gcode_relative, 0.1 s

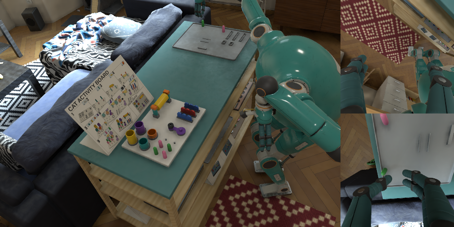R 382 -718 929, 0 2 -100, 52 85 1, 22, tips 0 -20 145, 12 19 147, -12 19 147. L 241 378 1007, 0 0 -100, 0 -100 0, 126, tips 0 75 145, 12 -74 147, -12 -74 147. Base. Camera 466 1101 1923, 10 -69 -72, -99 1 -14

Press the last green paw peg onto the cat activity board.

T1 G91 G1 X-3.2 Y-14.0 Z-8.8 A-0.3 B0.0 C-0.3 S22.3
